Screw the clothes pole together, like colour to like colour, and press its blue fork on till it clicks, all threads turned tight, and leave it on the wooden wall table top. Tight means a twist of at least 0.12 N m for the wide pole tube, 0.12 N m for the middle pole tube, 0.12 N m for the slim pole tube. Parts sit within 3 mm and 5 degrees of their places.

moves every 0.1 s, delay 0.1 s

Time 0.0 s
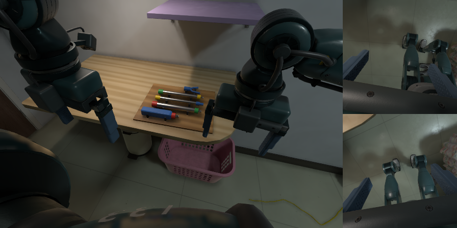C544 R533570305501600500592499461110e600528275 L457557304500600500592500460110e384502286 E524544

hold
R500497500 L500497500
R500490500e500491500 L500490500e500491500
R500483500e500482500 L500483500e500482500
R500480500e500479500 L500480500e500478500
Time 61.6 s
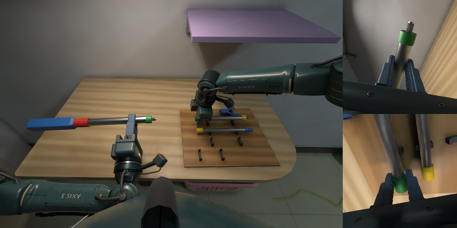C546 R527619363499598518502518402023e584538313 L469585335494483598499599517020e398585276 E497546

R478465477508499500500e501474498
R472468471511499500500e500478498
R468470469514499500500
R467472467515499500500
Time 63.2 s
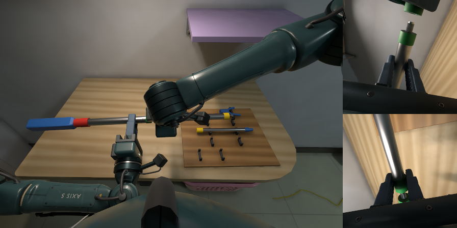C546 R494587334496582557505557418023e565516315 L469584335494483598499599517020e398585276 E497546

R498501501
R497501501500501499500
R497501502
R496501502
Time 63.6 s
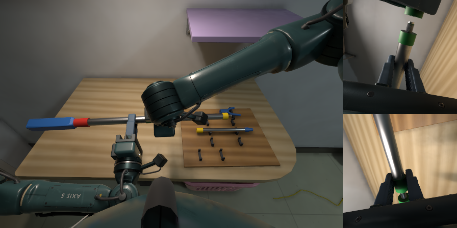C546 R493588335497582557505557418023e564517316 L469584335494483598499599517020e398585276 E497546

R496501501
R495500500
R495500499e494497500
R495500499
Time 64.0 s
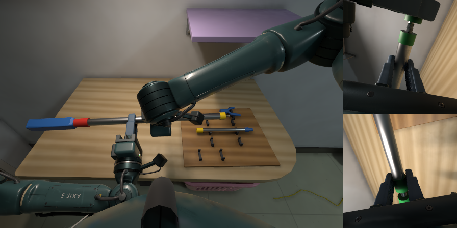C546 R491588335498582557505557418023e562517316 L469584335494483598499599517020e398585276 E497546

R494499499
R493499499
R493499499
R494499498
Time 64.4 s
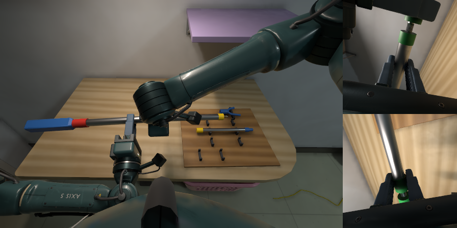C546 R490588335499582557505557418023e560517316 L468584335493483598499598517020e398584276 E497546

hold
R495499498
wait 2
R499499498
R503499499
R506499499
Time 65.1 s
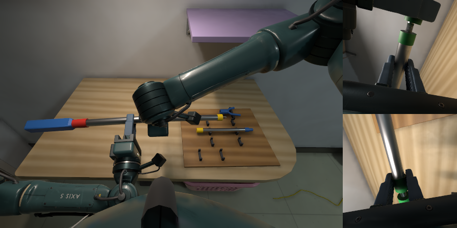C546 R490588335498582557505557418022e560517316 L468585335493483598499598517020e398584276 E497546

R507499500
R505500500
hold
R501500500
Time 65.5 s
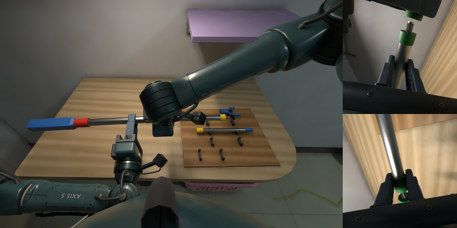C546 R492588335497582557505557418022e563516316 L469584335494483598499599517020e398585276 E497546

hold
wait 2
R499499500500501498500
R499499500500501497500
R498499499501501496500
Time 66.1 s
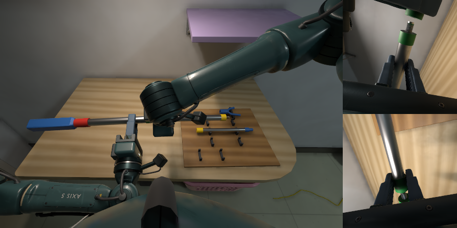C546 R492588335498582557505557418022e562516316 L469584335494483598499599517020e398585276 E497546

R498499499501501496500
R496499499500501497500
R495500500
R495500499
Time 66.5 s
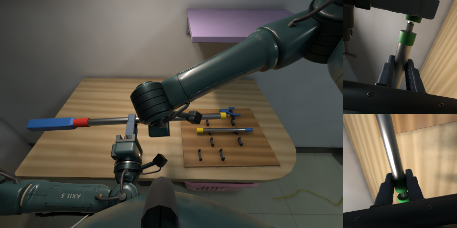C546 R491588335503582558507557418022e558516316 L469584335494483598499599517020e398585276 E497546

R495500499
R495500500
R496500500
R497500500
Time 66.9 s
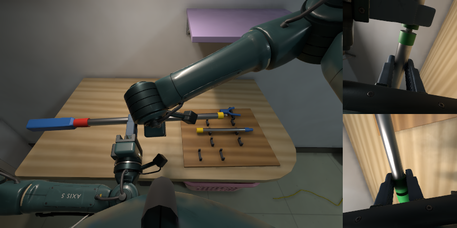C546 R489588335504582558507557418022e556516316 L469585335494483598499599517020e398585276 E497546

hold
hold
R498500499495500500500
R498500498489500500500
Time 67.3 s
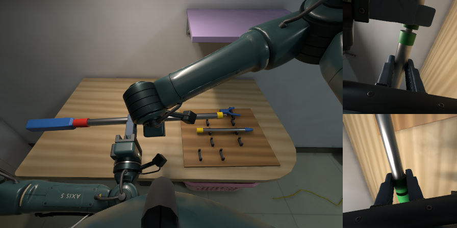C546 R489588335504582557507557418022e556516316 L469585335494483598499599517020e398584276 E497546

R499501498484500500500
R499501498480501499500
R499501497476501499500
R498500497472501499500
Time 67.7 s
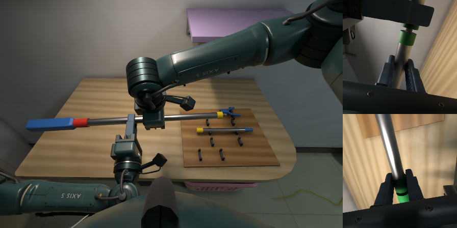C546 R489588334506594533507533406022e559518316 L469585335493483598499599517020e398585276 E497546

R499500496469501499500
R499500496467501499500
R499500496468501499500
R499499497470501499500
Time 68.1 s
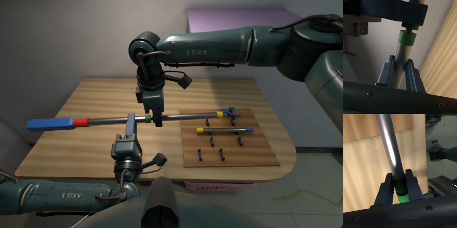C546 R489588332509599486506486401022e557525318 L469585335493483598499599517020e398585276 E497546

R499499497474501499500
R499499498479501499500
R499499498483500499500
R499499499487500499527
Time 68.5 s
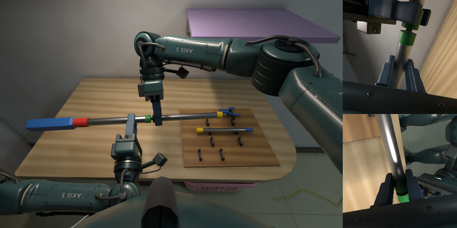C546 R489588331510587452505451413022e548534318 L469585335493483598499599517020e398585276 E497546

R499499500492501500500
R500500500
hold
hold
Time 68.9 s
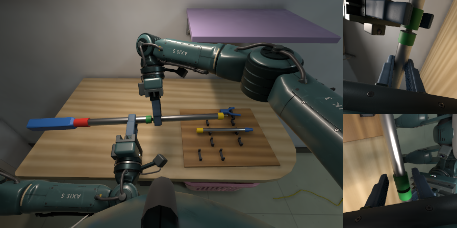C546 R489588331510581443504442418048e543537317 L469585335494483598499599517020e398585276 E497546

hold
hold
R503500501503500502500
R507501501506500506500
R513501502510501511500
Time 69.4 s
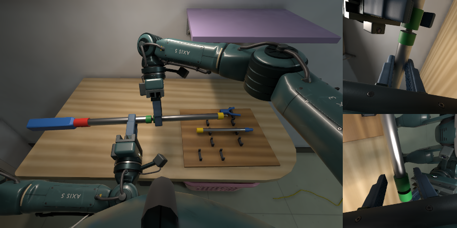C546 R490588331508584446506445417049e545536318 L469585335494483598499599517020e398584276 E497546

R517500502514502515500
R520499502517503516500
R521500502517502517500
R520499503518502517500
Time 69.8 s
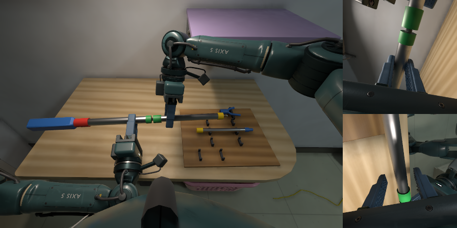C546 R497588332487593465513467406049e568535317 L469585335494483598499599517020e398584276 E497546

R521499503518502516500
R521498503519502516500
R521498503519501515500
R521497503520502515500e547503468
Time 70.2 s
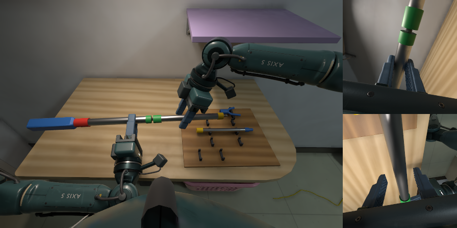C546 R506588333463593493514498401049e593536309 L469585335494483598499599517020e398584276 E497546

R521497503520502515500e544505464
R522496502518501515500
R521497502514499515500
R520500502508495516500
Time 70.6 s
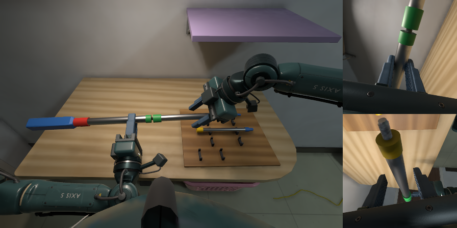C546 R516586335443580518509528405049e612539294 L469584335494483598499599517020e398584276 E497546

R520501502502492518500
R520502502499490519500
R519502502499488520500
R516500502503487521500
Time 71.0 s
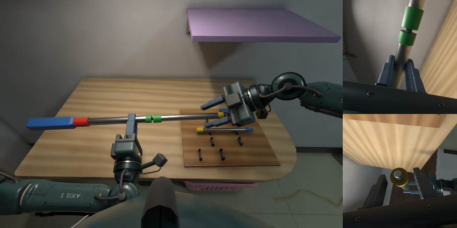C546 R524586335422561512512534407049e622544280 L469584335494483598499599517020e398584276 E497546

R512499501508486521500
R508497500516485522500
R503496499522486523500
R501496498524489522500
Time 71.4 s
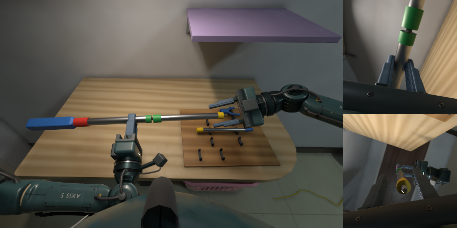C546 R529586336405531501517553417049e623553275 L469584335494483598499599517020e398584276 E497546

R501496498524491521500
R501497499519494517500
R501498500512496511500
R500499499506498505500
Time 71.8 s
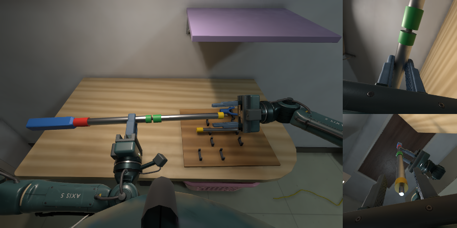C546 R530584335400504495506579439049e620564274 L469584335494483598499599517020e398584276 E497546

hold
hold
R500500500
R500500500500500500478
R499499498500501499500
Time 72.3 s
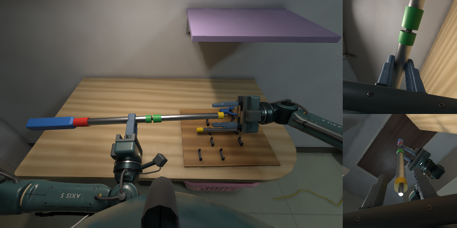C546 R530584335400501494505581441049e619566274 L469584335494483598499599517020e398584276 E497546

R498498496500501499469
R499498497500501499500
Re502495500
R500500500
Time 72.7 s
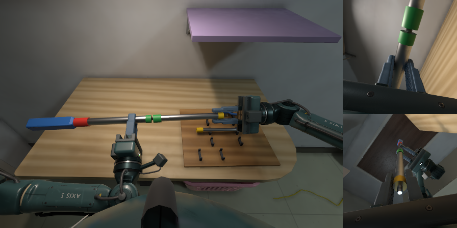C546 R529583334400502495505581441020e620565273 L469584335494483598499599517020e398584276 E497546

R500500500496500500500
R500500500476500499493
R500500500455501498500
R500500500445501498500
